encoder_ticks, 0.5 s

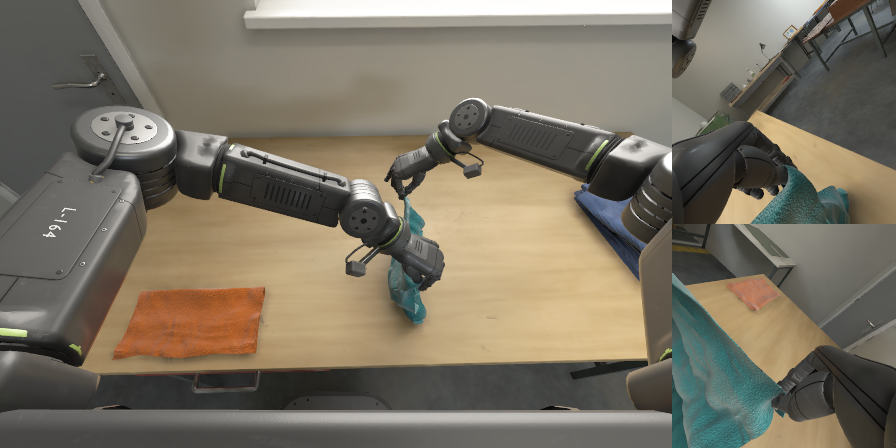R joints 84 41 -99 76 124 -58 -69, 554 -152 969, -1 0 -100, -1 100 0, 0, tips 13 37 104, 18 43 106, 3 37 105, -10 38 102, -24 73 92. L joints 87 11 -110 103 105 -26 -29, 336 -154 971, -6 -17 -98, 30 94 -18, 0, tips 10 -39 104, 19 -43 106, 3 -42 107, -11 -38 102, -24 -40 92. Torso joints 791. Base. Head 0 54. Camera 127 -1 1451, 58 0 -82, 0 -100 0
2999,2514,922,2913,3458,1387,1262,0,13,37,104,18,43,106,3,37,105,-10,38,102,-24,73,92,3043,2168,798,3224,3238,1751,1718,0,10,-39,104,19,-43,106,3,-42,107,-11,-38,102,-24,-40,92,791,0,0,2048,2049,2667

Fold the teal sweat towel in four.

2958,2437,899,2887,3440,1461,1284,0,18,70,83,15,21,95,5,27,100,-10,38,102,-23,74,93,2998,2252,752,3264,3217,1779,1648,0,18,-76,82,15,-20,94,5,-29,99,-11,-39,102,-24,-39,92,789,0,0,2048,2049,2667
